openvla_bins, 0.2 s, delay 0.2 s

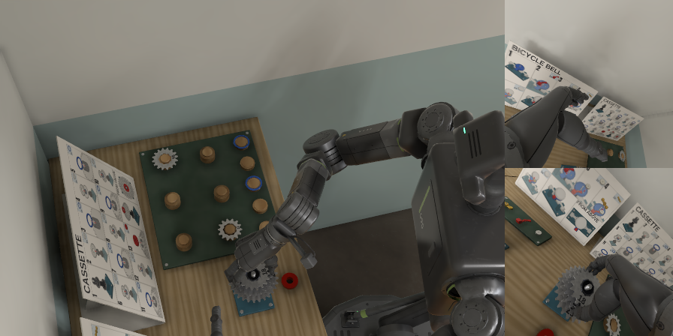R 4 247 1700, -2 54 84, -92 31 -22, 72, tips 15 4 124, 24 91 126, 6 91 126, -10 40 62, -22 39 57. L -111 296 1329, -35 -57 74, 80 -60 -8, 96, tips 15 12 123, 21 -106 124, 4 -106 125, -13 -107 122, -28 -104 102. Base. Camera 1703, 1 -52 -85

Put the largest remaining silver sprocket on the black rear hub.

128 128 128 130 127 129 194 128 125 128 129 129 128 128 130 128 128 128 128 128 128 128 128 128 128 128 128 128 255 128 128 128 128 128 128 128 128 128 128 128 128 128 128 128 128 128 128
